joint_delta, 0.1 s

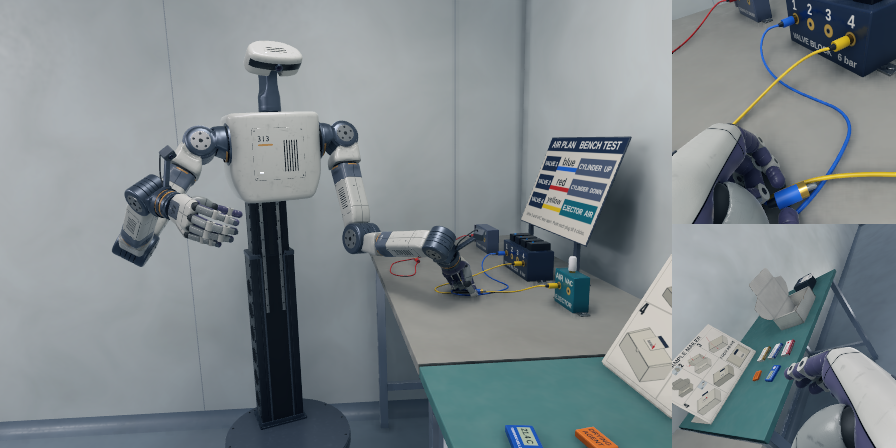R joints 16 36 1 109 -107 53 -127, 588 -220 294, 22 93 -31, 97 -24 -3, 96, tips 15 -12 123, 21 106 124, 4 106 125, -13 107 122, -28 104 102. L joints 22 -1 15 78 -51 -104 131, 495 443 -2, 25 36 -90, 83 -56 1, 10, tips 18 -28 106, 18 -63 108, 6 -44 74, -10 -40 66, -22 -39 60. Torso joints 803. Base. Camera 1539 -367 442, -92 35 -18, 36 93 -4

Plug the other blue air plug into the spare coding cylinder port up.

R502500499499499500501500 L501502501491500502501501t499503500i500505500m501500500r500500499l500500500 B500500500
